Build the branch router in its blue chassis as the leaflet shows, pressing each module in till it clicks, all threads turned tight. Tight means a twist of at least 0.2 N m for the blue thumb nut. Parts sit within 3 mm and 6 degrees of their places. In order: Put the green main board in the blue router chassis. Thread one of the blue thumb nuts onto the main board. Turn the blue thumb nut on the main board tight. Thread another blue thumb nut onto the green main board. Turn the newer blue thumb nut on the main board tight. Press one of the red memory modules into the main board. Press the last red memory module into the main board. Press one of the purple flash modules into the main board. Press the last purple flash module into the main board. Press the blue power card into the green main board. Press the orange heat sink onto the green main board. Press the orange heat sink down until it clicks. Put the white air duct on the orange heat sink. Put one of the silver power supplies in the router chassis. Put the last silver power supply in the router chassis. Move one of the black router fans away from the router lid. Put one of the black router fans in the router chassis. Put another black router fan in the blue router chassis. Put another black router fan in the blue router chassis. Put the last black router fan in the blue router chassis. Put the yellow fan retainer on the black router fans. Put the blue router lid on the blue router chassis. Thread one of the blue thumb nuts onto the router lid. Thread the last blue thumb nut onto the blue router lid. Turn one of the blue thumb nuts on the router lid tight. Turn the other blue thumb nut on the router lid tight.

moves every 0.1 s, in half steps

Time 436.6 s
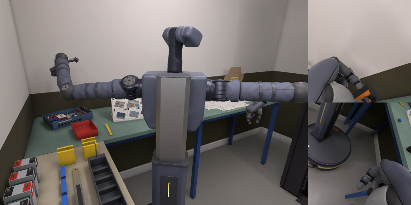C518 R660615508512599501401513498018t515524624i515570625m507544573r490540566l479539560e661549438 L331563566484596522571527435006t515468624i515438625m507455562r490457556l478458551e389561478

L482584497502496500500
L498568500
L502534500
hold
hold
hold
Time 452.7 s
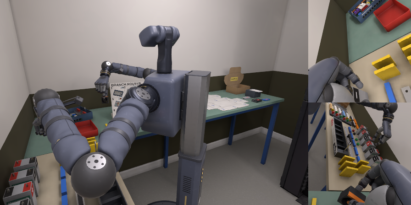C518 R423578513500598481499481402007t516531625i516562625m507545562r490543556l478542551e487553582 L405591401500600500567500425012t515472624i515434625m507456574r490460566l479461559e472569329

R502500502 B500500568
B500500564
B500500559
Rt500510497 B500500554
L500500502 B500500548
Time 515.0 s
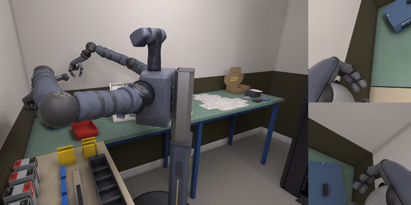C518 R364553566494600501403495478024t515527624i524566625m507566625r490540566l479539559e458535598 L374577437500600500587500450019t515471624i524436625m506436625r490460566l478461559e439541358

R526520494498490498500
R510510499
hold
hold
hold
B496500500
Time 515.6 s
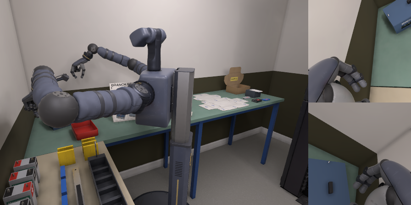C518 R366555565495600500403495475024t515527624i524566625m507566625r490540566l479539559e461537600 L373577437500600500587500450019t515471624i524436625m506436625r490460566l478461559e439541358

B487500500
B475500500
B464500500
B455500500
B447500500
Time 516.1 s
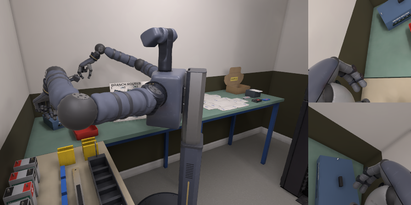C518 R383555561495600500403495475024t515527624i524566625m507566625r490540566l479539559e475537596 L390577433500600500587500450019t515471624i524436625m506436625r490460566l478461559e453541355

B441500501
B436500501
B433500500
B432500500
B434500500
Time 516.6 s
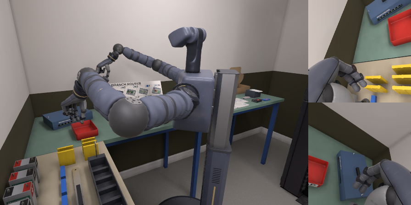C518 R417554552495600500403495475024t515527624i524566625m507566625r490540566l479539559e508537588 L425577423500600500587500450019t515471624i524436625m506436625r490460566l478461559e487541346

B437500500
B443500500
B450500501
B458500501
B467500500
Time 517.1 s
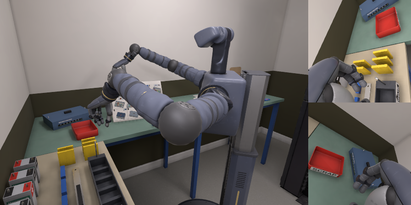C518 R444554544495600500403495475024t515527624i524566625m507566625r490540566l479539559e536537580 L451577416499600500587501450019t515471624i524436625m506436625r490460566l478461559e515541338

B478500500
B489500500
B497500496
B501500487
B501500474
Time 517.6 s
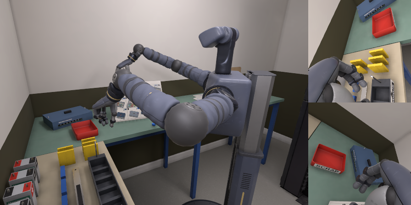C518 R449555547495600500403495477024t515527624i524566625m507566625r490540566l479539559e543537579 L453578418500600500586500448019t515471624i524436625m506436625r490460566l478461559e519541338

L502498504 B500500461
R506498504 B500500450
R506498504 L504498504 B500500442
R502500504 B500500435
L498502502 B500500429
